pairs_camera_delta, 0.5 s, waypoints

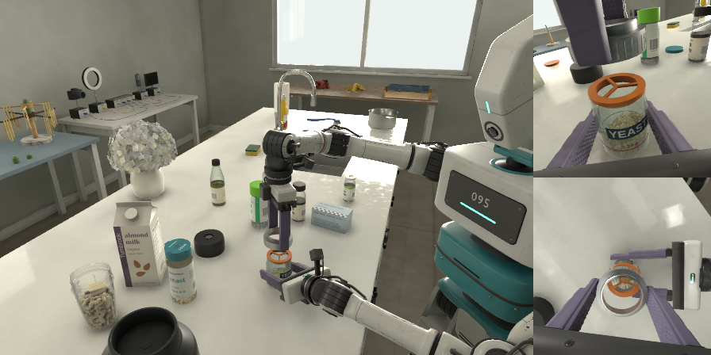R 32 157 957, 1 91 41, 30 39 -87, 75. L 28 257 1010, -48 -2 88, 86 -22 46, 70. Base. Camera 686, -1 -91 -41

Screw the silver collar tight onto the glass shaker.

R: position x=+1 y=+11 z=+3 rotation rx=-0.3 ry=-0.2 rz=+0.1 grip=-9 | L: position x=+0 y=+0 z=+0 rotation rx=+0.4 ry=+0.3 rz=+0.4 grip=-9 | base forward=+0 left=+0 turn_left=+0.0
